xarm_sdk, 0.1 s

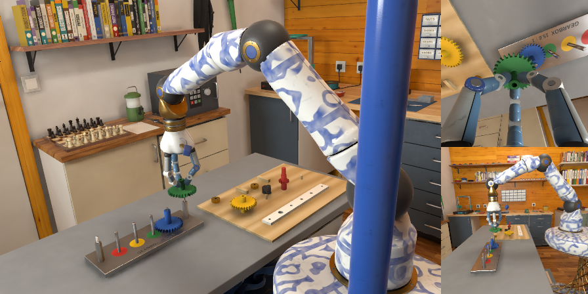R 528 203 144, 0 0 -100, 56 83 0, 12, tips 0 -14 146, 12 7 146, -12 8 146. Base. Camera -392 524 573, 85 -41 -33, -46 -89 -7
arm.set_servo_cartesian([528.3, 202.6, 143.9, -179.9, -0.3, 145.8])
arm.set_gripper_position(74)
arm.move_thumb(0.0, -14.3, 146.1)
arm.move_index(12.4, 6.8, 145.7)
arm.move_middle(-11.8, 7.7, 146.3)
base.move(0.0, 0.0, 0.0)

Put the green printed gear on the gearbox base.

arm.set_servo_cartesian([521.2, 258.0, 143.1, -179.9, -0.2, 144.8])
arm.set_gripper_position(0)
arm.move_thumb(1.0, -6.3, 142.1)
arm.move_index(2.1, 1.7, 140.4)
arm.move_middle(-0.9, 0.7, 139.4)
base.move(0.1, -0.1, 0.0)
